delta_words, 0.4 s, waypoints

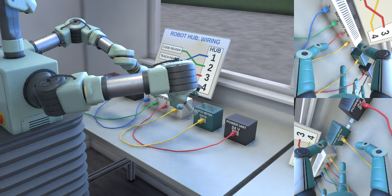R 183 535 1267, 53 68 51, -48 73 -48, 78, tips 0 -53 147, 38 22 146, -38 22 146. L 21 512 1414, 48 74 48, 53 -68 51, 84, tips 0 50 147, 43 -25 146, -43 -25 146. Base. Camera 692, 0 37 93, 100 0 0

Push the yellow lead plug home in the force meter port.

R left 12 up 29 near 23 tipaway 0 open 6t500501500i505503501m495503501 L left 1 down 1 tipaway 0t500499500i501500500m500499500 B500500500
